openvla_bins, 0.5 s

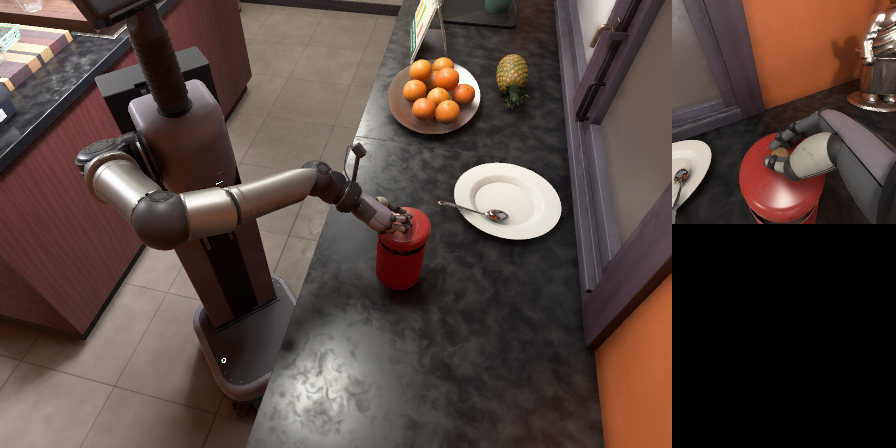R 141 -15 924, 74 9 66, 44 69 -58, 8, tips 13 26 105, 19 44 105, 6 50 105, -9 36 47. Camera 909, -3 -64 -77

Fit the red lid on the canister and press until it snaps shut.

130 140 145 137 117 135 0 128 128 128 128 128 128 128 128 128 128 128 128
